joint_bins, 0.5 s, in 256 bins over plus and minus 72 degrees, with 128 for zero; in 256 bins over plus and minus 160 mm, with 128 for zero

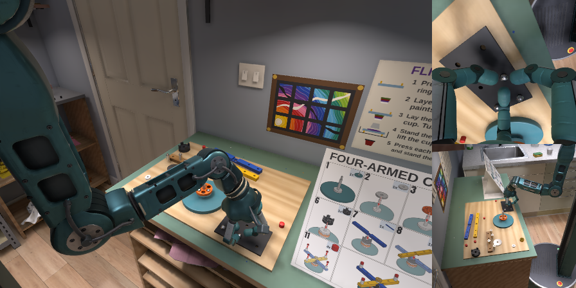R joints 4 -4 105 -25 -70 -140, 406 -66 25, 0 0 -100, -75 67 0, 19, tips 0 -18 136, 16 9 137, -15 9 136. Torso joints 767. Base. Camera 115 -361 547, 51 70 -50, 80 -59 -1

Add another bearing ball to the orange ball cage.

128 128 124 127 132 130 33 128 128 128 128 128 128 128 128 128 128 128 128 128
